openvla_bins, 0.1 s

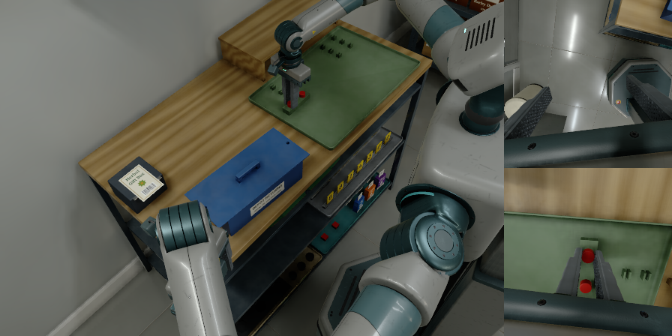R 128 -217 1478, 8 61 79, -67 -55 49, 20. L -78 244 851, 8 61 79, 39 -75 54, 128. Base. Camera 1087, -8 -61 -79

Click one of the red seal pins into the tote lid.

128 126 125 128 128 128 1 128 128 128 128 128 128 255 128 128 128
